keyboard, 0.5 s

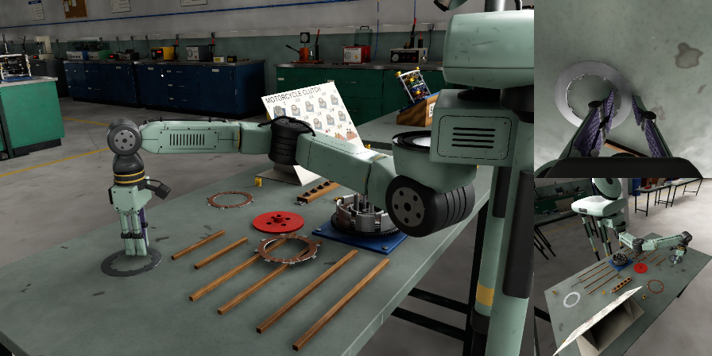R -307 449 926, 0 100 0, 15 0 99, 30. Base. Camera 468, -1 31 95, 100 4 0

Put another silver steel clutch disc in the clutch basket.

> a10 s71 x1
